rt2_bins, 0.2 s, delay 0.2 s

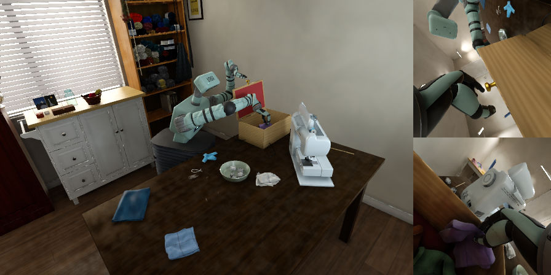R 619 102 152, 16 -8 -98, 88 -44 18, 0, tips 13 32 105, 18 45 104, 2 44 105. L 404 336 413, 93 -8 -37, 4 99 -11, 22, tips 13 -15 104, 13 -63 105, 5 -37 62. Base. Camera 852 -1369 845, -38 80 -47, 92 39 -8

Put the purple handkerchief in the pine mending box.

0 124 129 120 130 132 128 255 128 128 128 128 128 128 128 128 128 128 128 128 128 128 128 185 128 128 128 128 128 128 128 128 128 128 128 128
